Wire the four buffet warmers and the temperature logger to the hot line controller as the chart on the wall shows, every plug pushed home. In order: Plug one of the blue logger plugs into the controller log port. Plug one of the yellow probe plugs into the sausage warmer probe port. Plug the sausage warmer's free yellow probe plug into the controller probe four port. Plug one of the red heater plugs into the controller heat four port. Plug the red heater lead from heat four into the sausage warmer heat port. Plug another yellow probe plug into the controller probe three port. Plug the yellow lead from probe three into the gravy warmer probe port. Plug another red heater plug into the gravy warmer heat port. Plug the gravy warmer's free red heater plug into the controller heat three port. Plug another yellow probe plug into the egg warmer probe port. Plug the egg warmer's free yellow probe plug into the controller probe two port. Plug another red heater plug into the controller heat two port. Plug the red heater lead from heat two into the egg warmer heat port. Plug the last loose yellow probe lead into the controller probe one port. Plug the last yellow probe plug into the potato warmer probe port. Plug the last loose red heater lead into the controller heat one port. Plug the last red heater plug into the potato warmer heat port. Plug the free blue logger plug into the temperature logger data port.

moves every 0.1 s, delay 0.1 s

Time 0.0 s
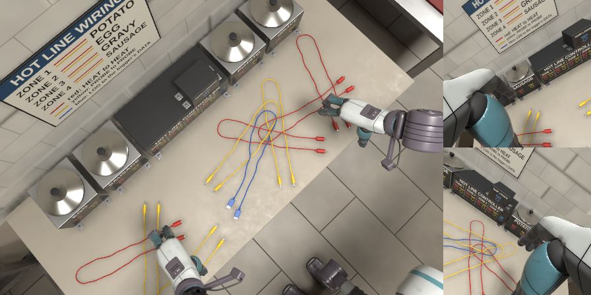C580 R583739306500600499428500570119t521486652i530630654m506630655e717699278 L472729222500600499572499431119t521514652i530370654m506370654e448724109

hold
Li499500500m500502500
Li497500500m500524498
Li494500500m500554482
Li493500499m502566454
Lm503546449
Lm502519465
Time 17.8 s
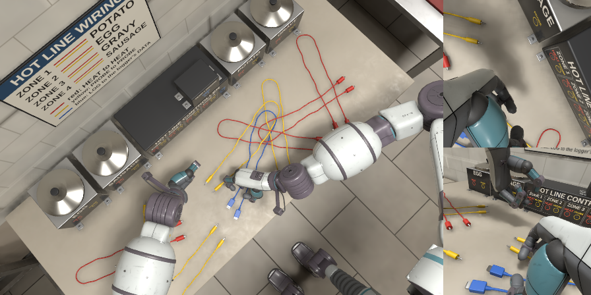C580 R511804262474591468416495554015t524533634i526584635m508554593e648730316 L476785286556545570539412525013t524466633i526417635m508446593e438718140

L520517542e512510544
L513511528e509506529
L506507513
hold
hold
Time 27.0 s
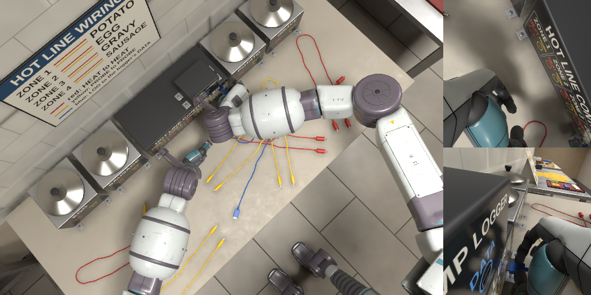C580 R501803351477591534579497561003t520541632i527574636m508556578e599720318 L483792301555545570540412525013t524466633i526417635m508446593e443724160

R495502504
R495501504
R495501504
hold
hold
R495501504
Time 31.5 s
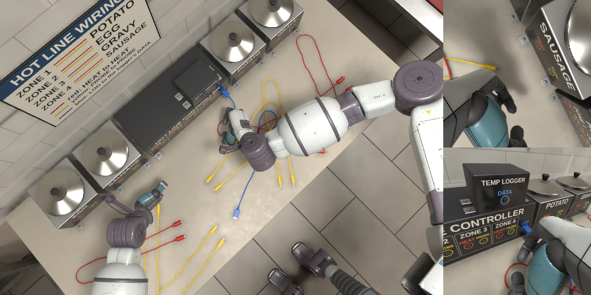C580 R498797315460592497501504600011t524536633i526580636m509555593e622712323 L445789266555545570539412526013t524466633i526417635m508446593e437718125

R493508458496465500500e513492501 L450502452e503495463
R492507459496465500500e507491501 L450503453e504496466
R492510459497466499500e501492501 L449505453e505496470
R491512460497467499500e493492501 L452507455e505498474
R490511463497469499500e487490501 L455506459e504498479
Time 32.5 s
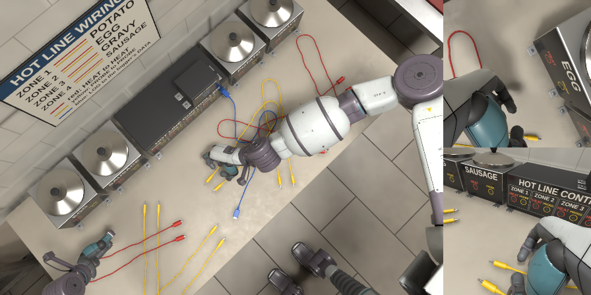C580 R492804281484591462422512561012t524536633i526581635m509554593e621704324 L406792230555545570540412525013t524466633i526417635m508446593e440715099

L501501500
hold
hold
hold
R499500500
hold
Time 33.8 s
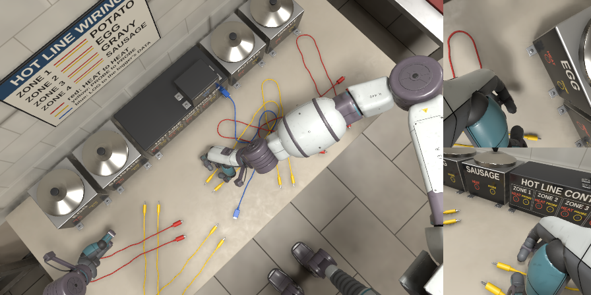C580 R489806279483590461423512562012t524536633i526581635m509554593e617706324 L406792230555545570540412525013t524466633i526417635m508446593e440715099

R491515494501501500500
R497512497
R499508499t500498500
R500504500t500501499i500496498m500500498
Rt500498500i500499500m500500501
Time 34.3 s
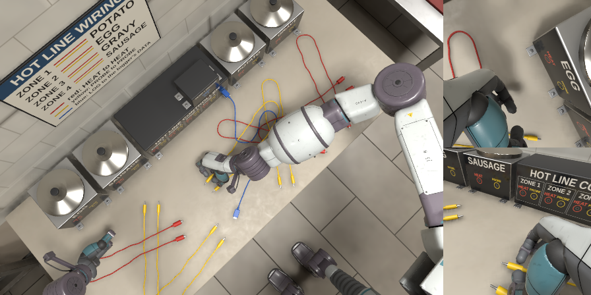C580 R485813275483591462423512563005t524540633i527576635m509554593e612712322 L406792230555545570540412525013t524466633i526417635m508446593e440715099

Rt500502501m500500501
Rt500505499i500497499m500500499
Rt500502500i499502501m499500500
R500502500m500500501
R500503500m500500501
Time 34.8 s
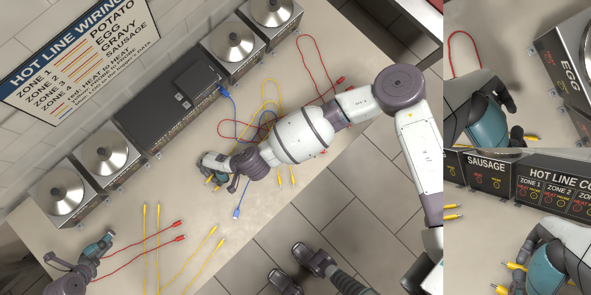C580 R485814275483591462423512563000t524543632i527572634m508554592e612712322 L406792230555545570540412525013t524466633i526417635m508446593e440715099

R500504500t500499501
Ri499503502
R500504500i499504503
hold
Ri499505503
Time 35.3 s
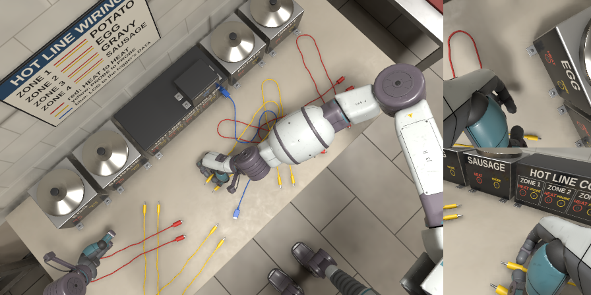C580 R485814275483591462423512563002t524542633i527573634m508554593e612712322 L406792230555545570540412525013t524466633i526417635m508446593e440715099

R499505500i499505503
R498505502501500501500t499500500
R495505504503500504500i499506504
R493506506505500506500i499505503
R492507507505500507500t500504500i500498502e503515497
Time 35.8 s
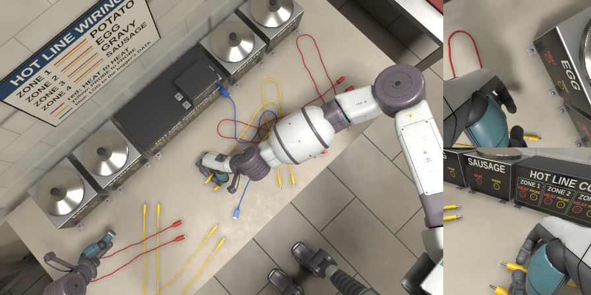C580 R484814276481591464423509563002t524541633i527574635m508554593e612714322 L406792230555545570540412525013t524466633i526417635m508446593e440715099

R491507508506501507500t500505500i500496501
R492507507505501505500i500496501
R494507504503500504500t500501499i501498498m500500499
R496507504t501508496i502492495m500500496
Rt501515493i503486491
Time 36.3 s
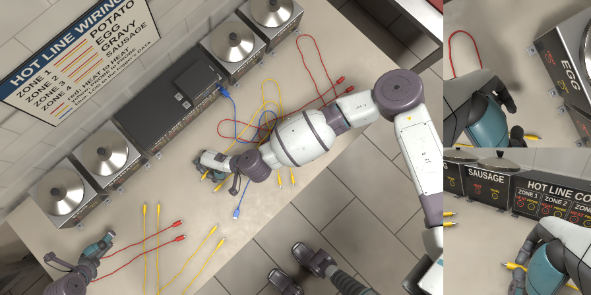C580 R480814279472591471423496563000t525544632i527571636m508554593e614719321 L406792230555545570540412525013t524466633i526417635m508446593e440715099

Rt501516493i503485491m500500496
R499505501m500500496
R499502501i503485492m500500496
R499498501m500500496
R498489500500502500500m500500496
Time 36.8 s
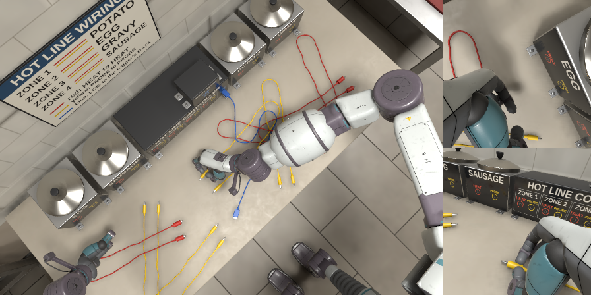C580 R480814280471591471423495563000t526545631i527570634m508555586e614719321 L406792230555545570540412525013t524466633i526417635m508446593e440715099

R496479499500504500500
R491466496499510499500t501512495i502489494m500500496
R485456495498517497500t500508497i501492496e479482501
R479452492496522495500t500507497i501493497m500501497
R475455491496526495500t501509496i502492496
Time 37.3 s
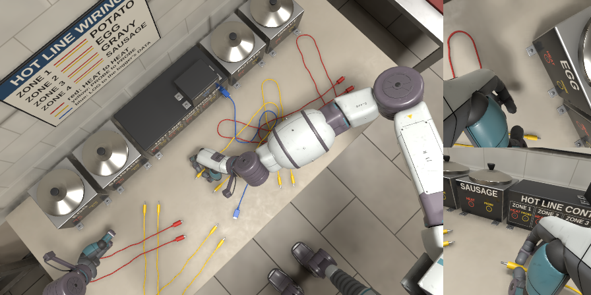C580 R477802279469591474432498573000t524545632i527570635m509555580e611715322 L406792230555545570540412525013t524466633i526417635m508446593e440715099

R474465490495528494500t502511494i502490494
R474472491495529495500t502513493i502488493
R474479491494529496500t502515492i502487492
R474485491494529496500t502516491i503485491
R474490491494529497500e449503479
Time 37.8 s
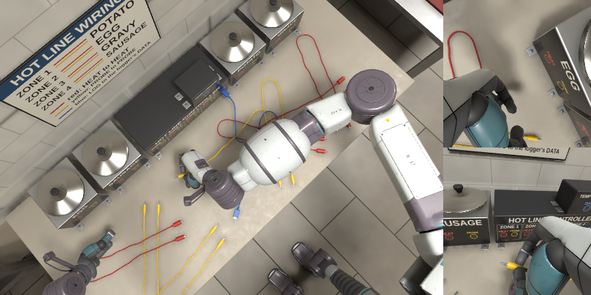C580 R464784275464591481474510596000t524545632i527570635m509556579e589712317 L406792230555545570540412525013t524466633i526417635m508446593e440715099

R473495490494529498500t503518491i504483491
R473501490494529499500i501483490
R473506491494529499500
R474512491494529500500
R474519491493530501500
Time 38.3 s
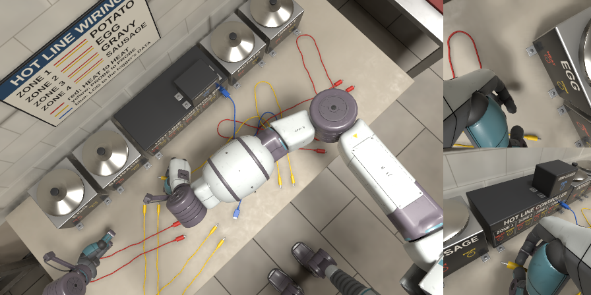C580 R450782271459591489523522595000t524546633i528570635m509556579e566717306 L406792230555545570540412525013t524466633i526417635m508446593e440715099

R474529491494529502500
R474537492494528502500
R475538497496523502500
R477532503497517502500
R482521507499510502500
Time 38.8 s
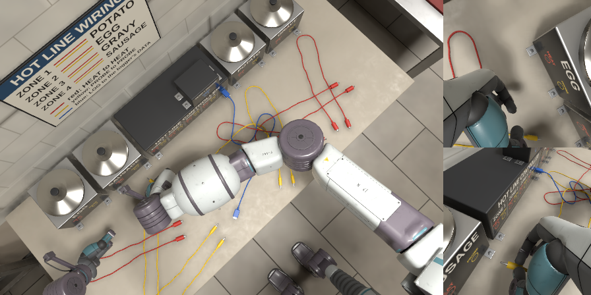C580 R437797268454589500564532570000t524546633i528570635m509556579e549729289 L406792230555545570540412525013t524466633i526417635m508446593e440715099

R488511509
R493504507
hold
Rt503513493i502487493
Rt502509495i501491495m500501498
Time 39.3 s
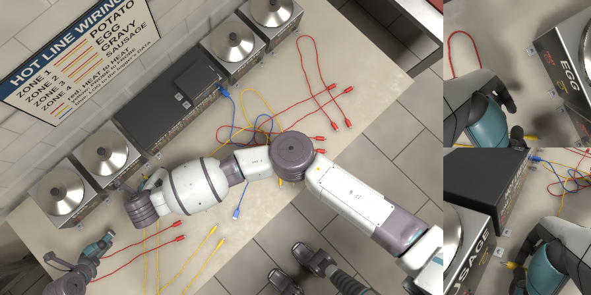C580 R431802271453588503569534564000t524546633i528570635m509556579e545731283 L406792230555545570540412525013t524466633i526417635m508446593e440715099

R500501500t502507496i501492496m500501499
hold
Rt502508496i501493496
hold
hold
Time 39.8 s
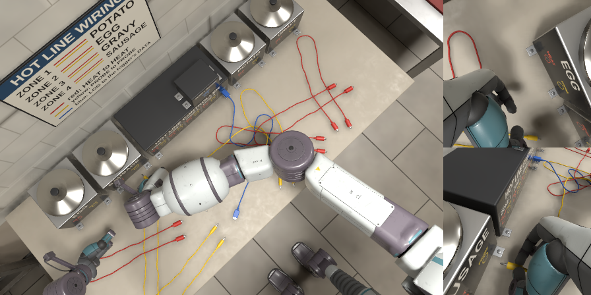C580 R431803271453588503569534564000t524545633i527570636m508557578e545732283 L406792230555545570540412525013t524466633i526417635m508446593e440715099

hold
hold
R497500502500503500500
R495501504499504499500
R491502507499505499500
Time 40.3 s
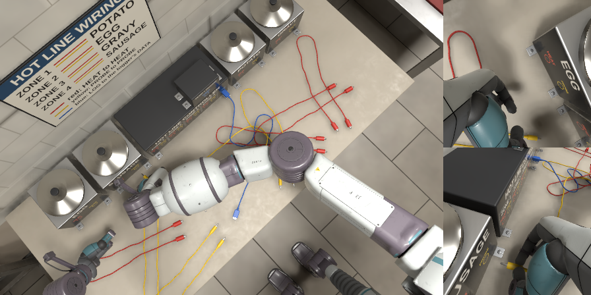C580 R431803272453588504570534562000t524545633i527570636m508557578e544732283 L406792230555545570540412525013t524466633i526417635m508446593e440715099

R489502509499506499500
R489501509
R490500509m500499501
R492500508500500500500
R494500507
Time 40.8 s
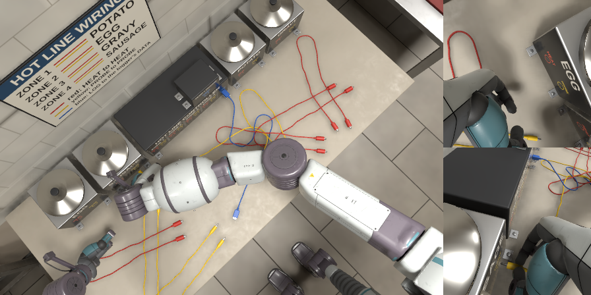C580 R426803277455589506574534558000t524545633i527570636m509556578e540730278 L406792230555545570540412525013t524466633i526417635m508446593e440715099

R496500506
R496499504t503509496i502491496
R496499504500501500500t503511495i502490495
R496500504t503513494i502488494
R497499504t503514493i502486492
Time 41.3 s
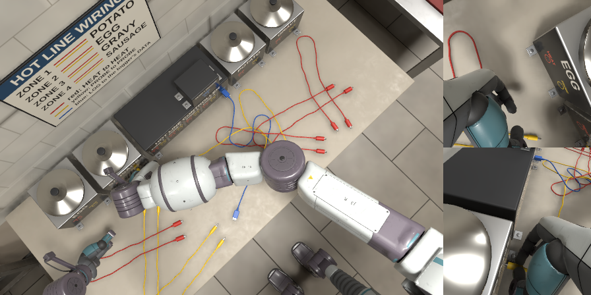C580 R424803278455589506575534557000t524546632i527571636m509556578e538730276 L406792230555545570540412525013t524466633i526417635m508446593e440715099

R496499505t504516492i503484491
R496499505t505517491i504483490
R495500506t505517491
R495500506i501482489
R496500506
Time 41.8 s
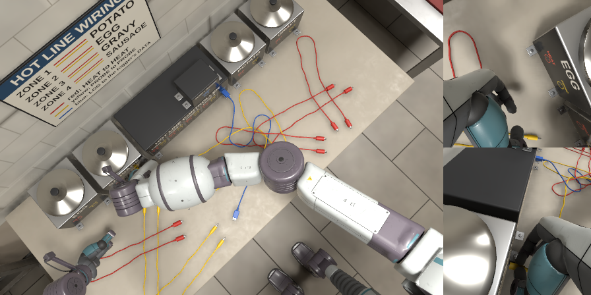C580 R423803279455589506575534557000t523547632i527571636m509556578e537729276 L406792230555545570540412525013t524466633i526417635m508446593e440715099

R496500506
R495500506
R496500505500501500500
hold
hold
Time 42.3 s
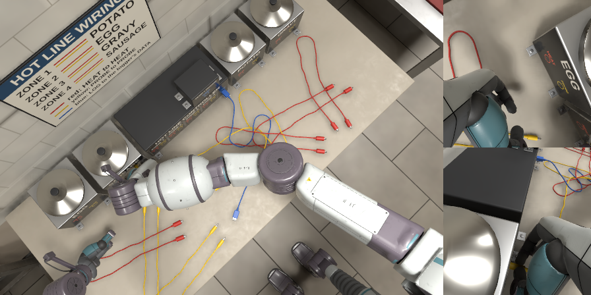C580 R422803280455589506575534556000t523547632i527571636m509556578e536729275 L406792230555545570540412525013t524466633i526417635m508446593e440715099

Rt505516491i503483490
R498500503t503508496i502492496
R498500503t499500500i499500500
R499500502t500499500
R500500500i499501500
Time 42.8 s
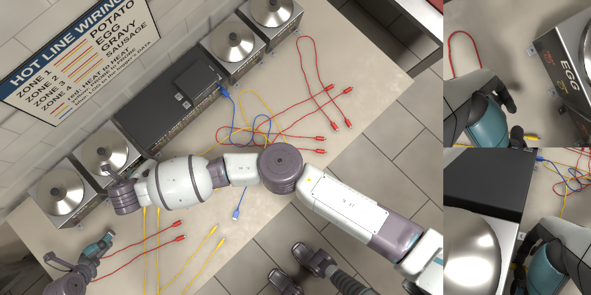C580 R422803280455589506575534556000t522546633i528572637m509556578e536729275 L406792230555545570540412525013t524466633i526417635m508446593e440715099

R501500498t500498500i499501500
R503497497t500498500i499502500
R507491496t500494500i499506499m500500502
R511484496t501491500i499510498m500499507
R511483497i499507499m500500507
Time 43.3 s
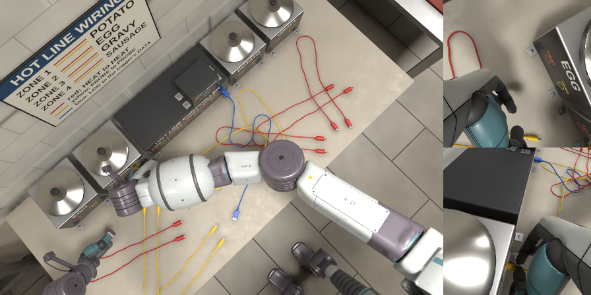C580 R424801279455589507575534556004t523542632i526576636m509555580e538729277 L406792230555545570540412525013t524466633i526417635m508446593e440715099

R509486497t501496501m500500507
R505493498m500500507
Ri500499500m500499506
hold
R500500500m500500502
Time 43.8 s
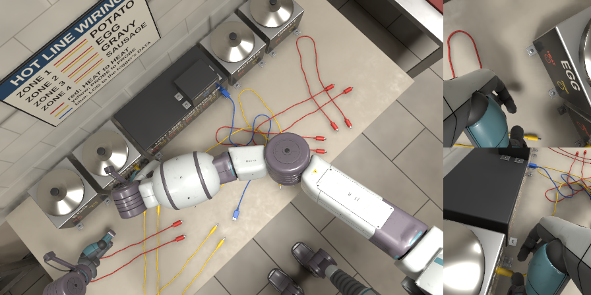C580 R427796278455589506575534556012t524536633i526581635m509554591e540727281 L406792230555545570540412525013t524466633i526417635m508446593e440715099

R500500500
R500504499
R499509497501501501500
R498514495501502501500
R498516494501503501500t500501500i500498500
R498515495t500504500i500495500
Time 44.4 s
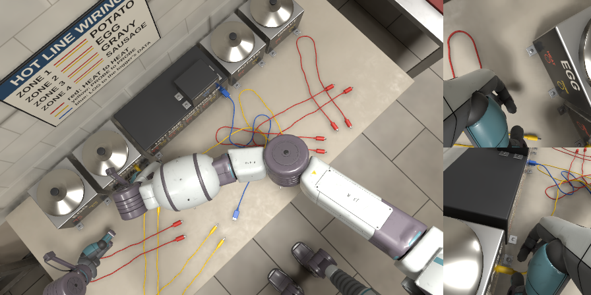C580 R427799277454589508576534556012t524536633i526581635m509554593e540728279 L406792230555545570540412525013t524466633i526417635m508446593e440715099

R499513496501502500500
R499508498t500503500i500495500
R500504499501501500500t500502500i500495500
Rt500502500i500495500
Rt500503500i500495500
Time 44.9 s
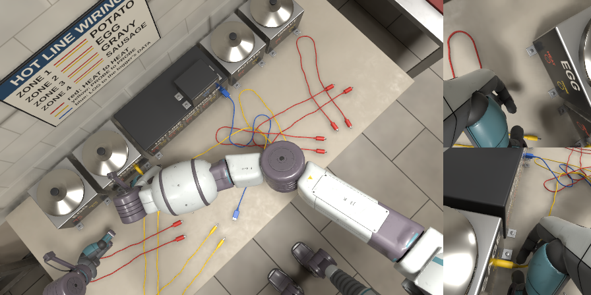C580 R426804276454588510577534554004t524540634i527574635m509554593e538731276 L406792230555545570540412525013t524466633i526417635m508446593e440715099

Rt500504500i500495500
R500499500t500504500i500495500
Rt500505500i501495500
R500499501t500504499i500500499
R499499502t500505499i500501499e501503499
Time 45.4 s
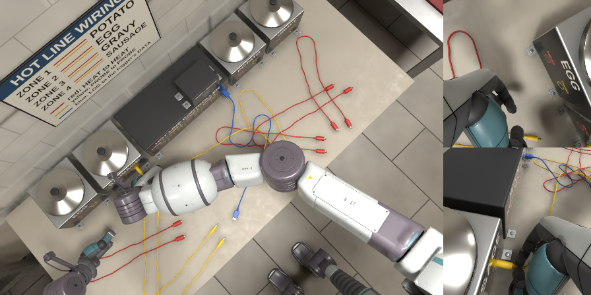C580 R426804276454588510577534554000t524545634i527568636m509554593e538731276 L406792230555545570540412525013t524466633i526417635m508446593e440715099

R497498503t501503498i501494497
R495498505t502509495i502487494m500500497
R494498507t503515491i504482490m500499496
R493498508t504517491i504481489m500500496
R493499508t505516491i504482489m500500497
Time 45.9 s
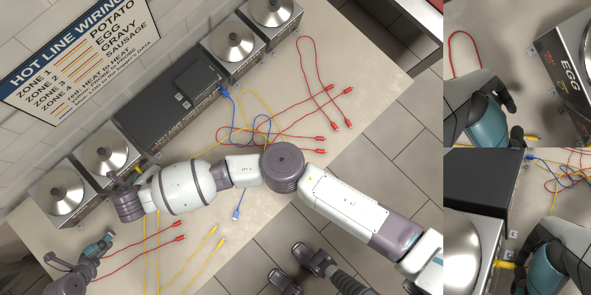C580 R425804277455588510577534554000t522548632i527567636m509554590e538731275 L406792230555545570540412525013t524466633i526417635m508446593e440715099

R495499505t505509495i503489493m500500499
R498499503t504496499i500502497m500500503
R500500500t502488502i498512499m500500505
R501500499t502486502i496513499
R502501497t503487503
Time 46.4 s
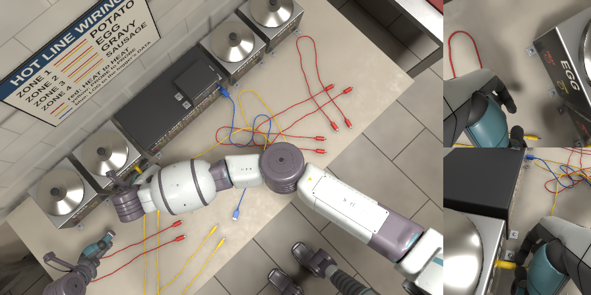C580 R425803277454588511577534554002t523542632i527575634m509554592e538731276 L406792230555545570540412525013t524466633i526417635m508446593e440715099

Rt501496500i499503500
hold
hold
R502496499
R506492499 L501500501t500499500i500501500
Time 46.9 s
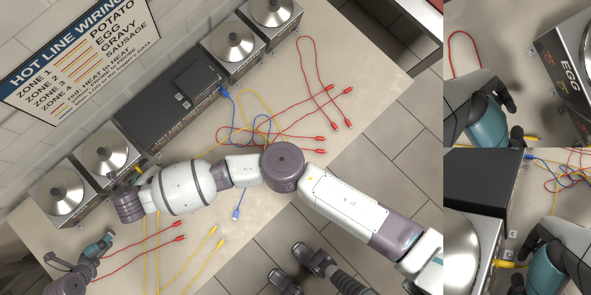C580 R426804276454588511577534554012t524535633i526581635m509554593e538731276 L406792230555545570540412525013t524466633i526417635m508446593e440715099

R513485500499499501500 L508499503499496502500t500498500
R521483503499499502500 L517498506497491504500t501495499i501504499m500500497
R531485513498498503500 L529497511494485507500t500500499i500501500m500500501
R538490522496497504500 L537497516492481510500t500497499i500504499m500500499
R544495530494497505500 L543498520491479511500t500502501i500499501m500500502
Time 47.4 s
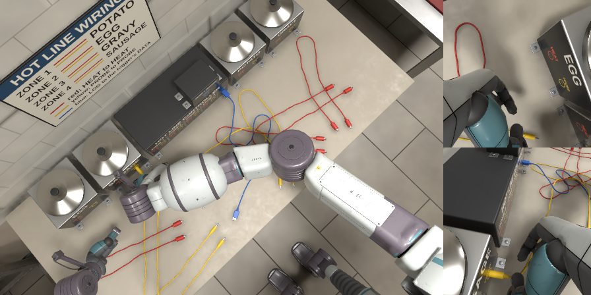C580 R433797277452587509576536555012t524535633i526581635m509554593e547730286 L412792232544551574541415533009t525462632i526420635m508446591e440713097

R547497534493496506500 L546499522490477510500i500499501
R549499538493496506500 L547500523489475509500m500500501
R554498542493495507500 L550501526486473509500
R558498544492495508500 L554503528484471509500
R561499545492495508500 L557504531483471509500
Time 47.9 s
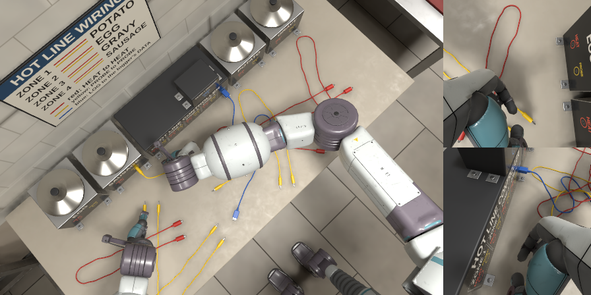C580 R457795294443582497567549555012t524535633i526581635m509554593e578732307 L433793242503569573534431564011t525464633i526419635m508446593e437713111

R560499545492494508500 L556505531482471507500
R559498544492494507500 L554505531481471505500
R558497544491494507500 L553507530480471503500
R558498544491495507500 L554508531480471501500e530508600
R560498546491495508500 L555509532480470499500e535492598
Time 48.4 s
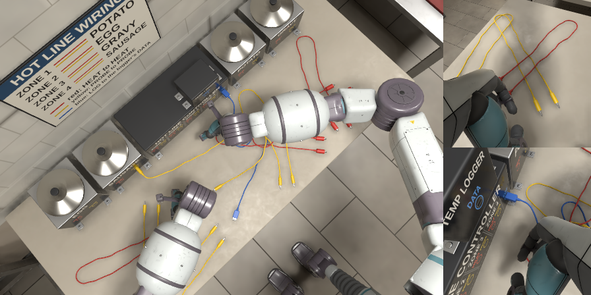C580 R486794315434572480555565553012t524535633i526581635m509554593e621730319 L458795255465584541501457590011t524464633i526419635m508446593e442722158

R561498546491494508500 L555509533479470497500e540482593
R562498547491494508500 L555511532479470495500e546484585
R561499546491494507500 L552512531481471493500e548489574
R560499545491494507500 L548512529483472491500e548493562
R558498545491494507500 L537511523488477492500e540496546
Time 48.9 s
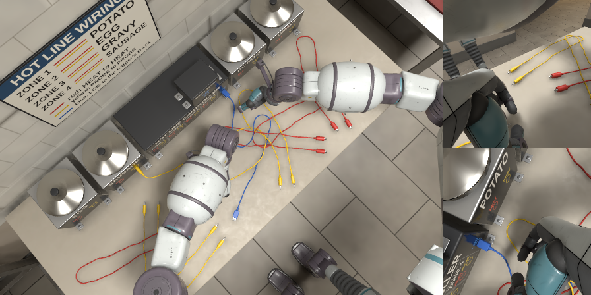C580 R517793337427559464541579546012t524535633i526581635m509554593e656722317 L485801268460591490453489588011t524464633i526419635m508446593e463717202

R556498543492495507500 L525508517492484493500e528502528
R546498534493496505500 L513504509496492496500
R532499523495497503500
R515499512
R505500505 L499500500501500499500
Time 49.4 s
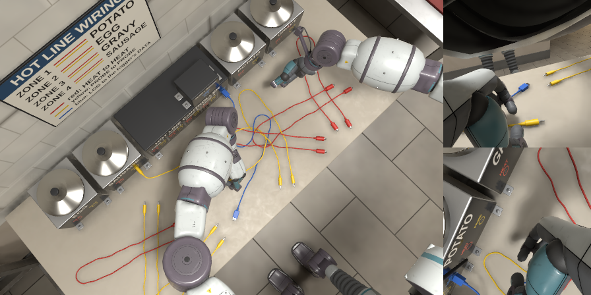C580 R542792355426546451529588538012t524535633i526581635m509554593e672717313 L498804274473591468433505574011t524464633i526419635m508446593e476717215

R500500500500500500500
L500500500
R500500500
L499502497500502500500
L497506493500505500500
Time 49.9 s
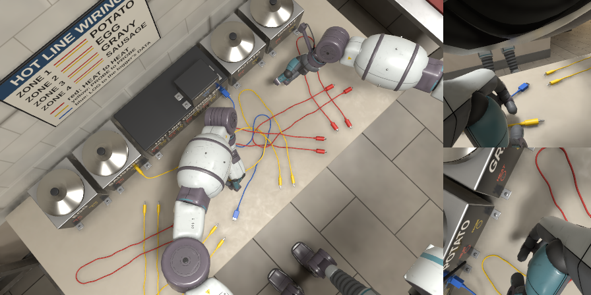C580 R543792356426545451529588537012t524535633i526581635m509554593e673717313 L497804274473591469433505574011t524464633i526419635m508446593e475717215

L494512488500509500500
L493516485500512500500t500498500i500501500
L494518487499510500500t499495500i500505500
L496517491499506500500
L499513496500503500500t500497500
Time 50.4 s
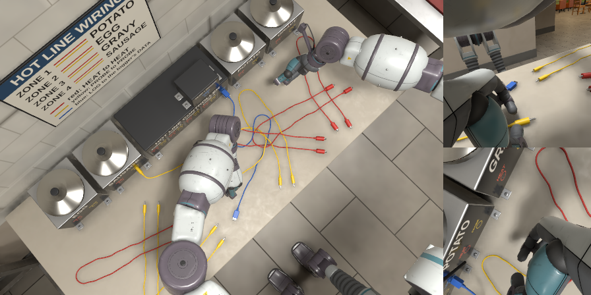C580 R543792356426545451529588537012t524535633i526581635m509554593e673717313 L495810269469591473444505583009t524462633i526421636m508446593e473719213

L500508499t500502500
L500505500t500498498i501506497m500500498
Lt500492497i502511495m500501496
Lt501488496i503513494
Lt499502503i499495503m500500502
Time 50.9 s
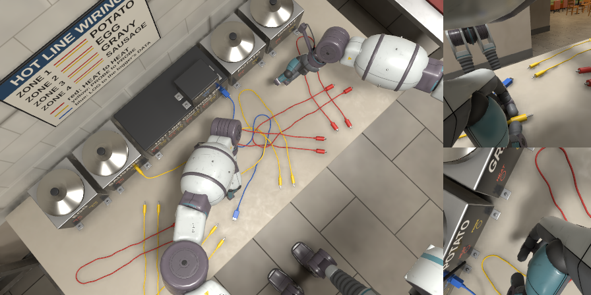C580 R543792356426545451529588537012t524535633i526581635m509554593e673717313 L494814268468591474446505584000t525457630i527429633m508446591e474720212

Li499494503
Lt499499501i500503500m500499501
L500504499t500492497i502512494m500500497
Lt501485493i503518490m500500496
L500505499t501485493i502515492m500500496
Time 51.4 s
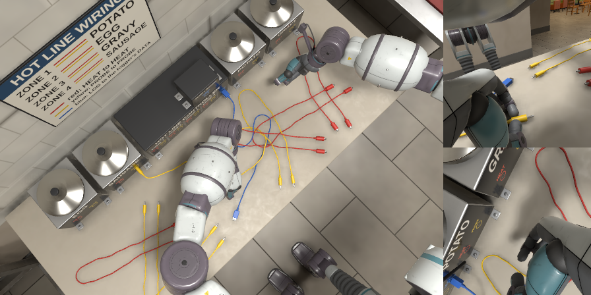C580 R543792356426545451529588537012t524535633i526581635m509554593e673717313 L494814268468591474446505584000t525456631i528430634m509446591e474720212

L500505499t501484493i501515492m500500496
Lm500500496
Lt502484493m500500496
L501503499t503484493m500500496
L501499499
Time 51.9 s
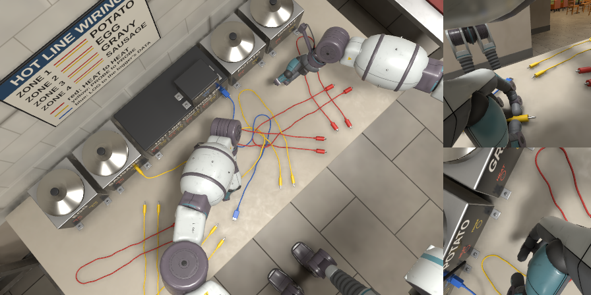C580 R543792356426545451529588538012t524535633i526581635m509554593e672717313 L494814268468591475446505584000t524455631i534431635m509446584e474720212

L501493500m500500496
L501483503500502500500
L502470508501505501500t505484491i497515491m500499498
L503460515502510501500e504460513
L505453522504515501500t505481490i499516491m500499499e507451517
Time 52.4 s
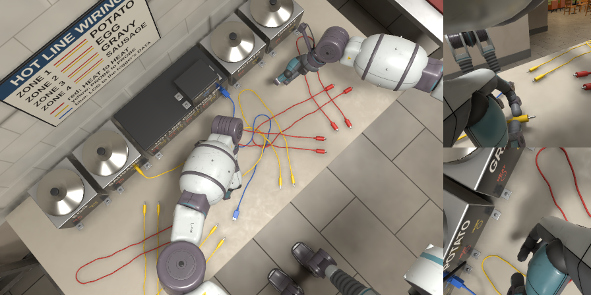C580 R543792356426545451529588537012t524535633i526581635m509554593e673717313 L494807270467591476449504586000t524455633i531431635m509445579e472716213

L506450529505519502500e509458516
L508455533506523501500e509478511
L507462537507526501500e508495508
L505469540508527500500e507504506
L506481540508528500500e508503507
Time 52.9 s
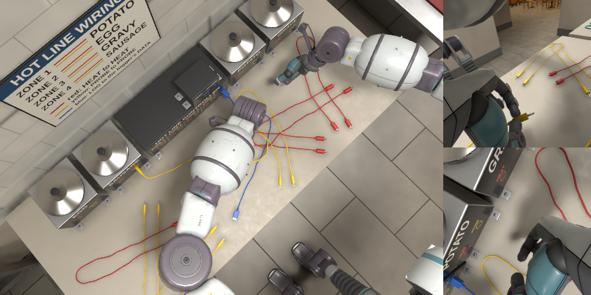C580 R543791357425545451528588538012t524535633i526581635m509554593e673717313 L497784285461592498482495598000t525454633i530431636m509444578e476700219

L505487541508528499500e508501506
L506494541509528499500e506502504
L506505541509529498500e504505503
L504514541508529497500e503514501
L503522540508528496500e502525498
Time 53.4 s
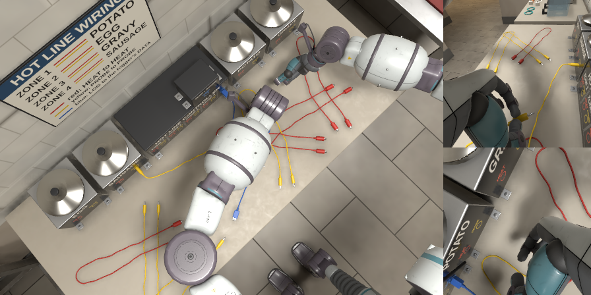C580 R543792356426545451529588537012t524535633i526581635m509554593e672717313 L501779307471592528529481594000t525454633i530430636m509444578e480702222

L502533538507526495500e502536495
L501542536507524495500t505482489e505543494
L498544533506520496500e507539495
L494538529505515498500e509533497
L491528523504510499500e510527499
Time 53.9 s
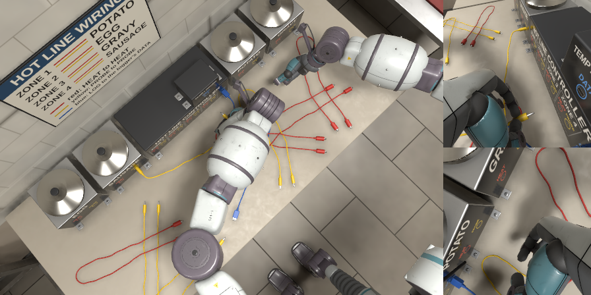C580 R543792356426545451529588538012t524535633i526581635m509554593e672717313 L503795327495590544563469571000t525454633i530430636m509444578e483718221

L491516516e508517500
L492507509
L496504503501500500500
hold
hold
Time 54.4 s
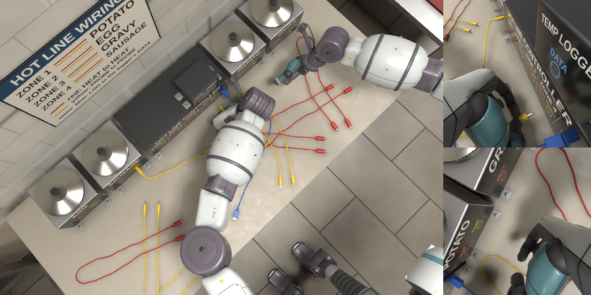C580 R543792356426545451529588537012t524535633i526581635m509554593e672717313 L500803335500589546569466564000t525454633i530430636m509444578e487725222

hold
hold
L498501502497501497500t506481489i501517490
L496502505494501494500
L494503508491502492500
